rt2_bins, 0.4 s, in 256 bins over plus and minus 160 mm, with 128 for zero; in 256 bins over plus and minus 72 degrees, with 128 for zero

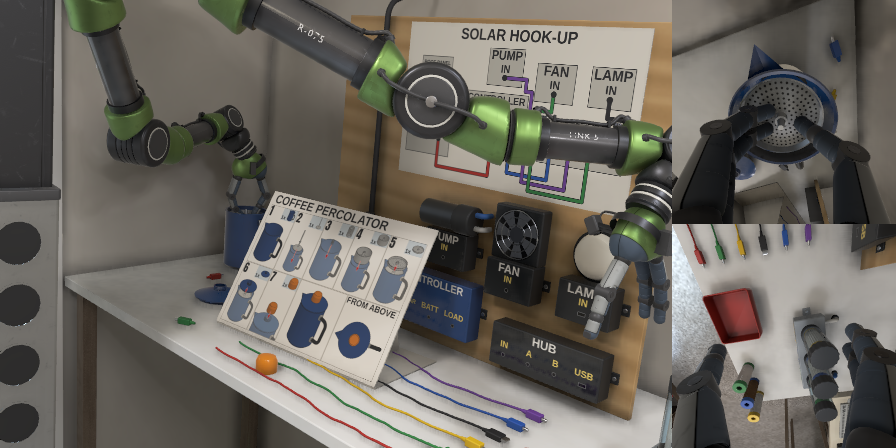R 541 -689 1061, 0 2 -100, 100 4 0, 126, tips 0 -75 146, 12 74 147, -12 74 147. L 612 457 968, 0 0 -100, 97 -26 0, 21, tips 0 20 145, 12 -18 147, -12 -19 147. Base. Camera -375 -1247 1382, 59 78 -22, 81 -59 7

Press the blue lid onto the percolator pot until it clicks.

0 128 128 128 128 128 128 0 128 128 128 128 128 128 128 128 128 128 128 128 128 128 128 227 128 123 126 128 132 126 128 134 126 128 128 128
